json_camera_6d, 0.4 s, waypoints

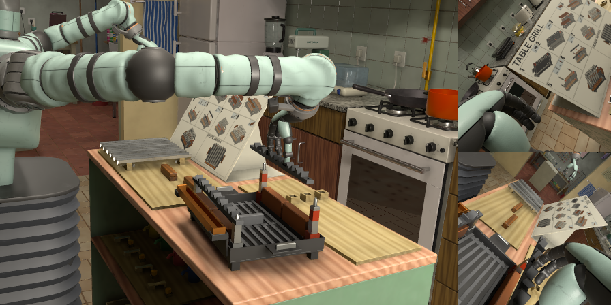R 104 5 1102, -5 96 28, -29 -28 91, 50, tips 12 6 105, 19 74 105, 3 63 105. L -264 -277 1788, -4 96 26, -100 -4 -3, 40, tips 13 -13 104, 18 -65 105, 3 -66 105. Base. Camera 1340, 4 -96 -27
{"right": {"position": [0.104, 0.005, 1.102], "rotation": [-0.955, 0.036, -0.293, -0.291, -0.281, 0.915], "gripper": 0.050, "thumb": [0.012, 0.006, 0.105], "index": [0.019, 0.074, 0.105], "middle": [0.003, 0.063, 0.105]}, "left": {"position": [-0.264, -0.277, 1.788], "rotation": [0.017, 0.262, -0.965, -0.999, -0.036, -0.027], "gripper": 0.040, "thumb": [0.013, -0.013, 0.104], "index": [0.018, -0.065, 0.105], "middle": [0.003, -0.066, 0.105]}, "base": [0.000, 0.000, 0.000]}

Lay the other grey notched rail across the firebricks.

{"right": {"position": [0.122, 0.028, 1.091], "rotation": [-0.957, 0.033, -0.287, -0.286, -0.267, 0.920], "gripper": 0.036, "thumb": [0.014, 0.022, 0.104], "index": [0.018, 0.059, 0.104], "middle": [0.003, 0.063, 0.105]}, "left": {"position": [-0.264, -0.276, 1.788], "rotation": [0.017, 0.260, -0.965, -0.999, -0.036, -0.027], "gripper": 0.040, "thumb": [0.013, -0.013, 0.104], "index": [0.018, -0.065, 0.105], "middle": [0.003, -0.066, 0.105]}, "base": [0.000, 0.000, 0.000]}
